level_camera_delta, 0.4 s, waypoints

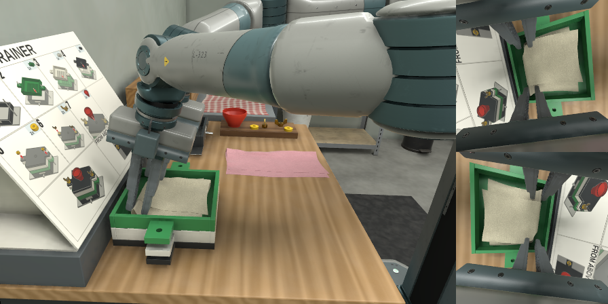R -142 337 624, -24 97 -2, -97 -24 6, 16. L -147 337 501, -25 97 5, 97 25 -6, 16. Base. Camera 406, 1 42 91, 100 -3 0

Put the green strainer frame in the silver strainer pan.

R493487501500500500506 L494486499500500500506 B500501500
